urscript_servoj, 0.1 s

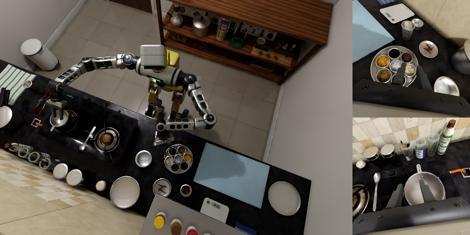R joints 80 68 -52 77 -103 71 3, 585 -480 226, 71 4 -71, 5 -100 -1, 42. L joints 96 47 -86 112 -129 103 95, 521 267 165, 55 44 -71, 62 -78 0, 28. Torso joints 346. Base. Camera 647 383 1309, -30 -13 -94, -38 92 -1
servoj([1.3899, 1.1813, -0.9079, 1.3424, -1.7955, 1.2465, 0.0451]) # right
rq_move(158) # right
servoj([1.6673, 0.8234, -1.5052, 1.9476, -2.2449, 1.8048, 1.6623]) # left
rq_move(191) # left
set_torso([0.346])
set_base([0.000, 0.000, 0.0000])

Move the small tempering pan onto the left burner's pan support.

servoj([1.4115, 1.1604, -0.9080, 1.2486, -1.8230, 1.2552, 0.0149]) # right
set_base([0.000, 0.000, 0.0002])
